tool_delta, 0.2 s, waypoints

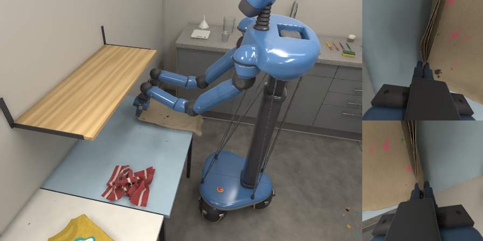R -219 1040 1545, -30 95 7, -93 -31 21, 13. L -260 1041 1362, -30 95 7, 93 31 -21, 7. Base. Camera 1851, 2 62 78, 100 -2 0

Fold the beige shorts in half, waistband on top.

R500505504501501500487 L500495504499499500499 B500500500
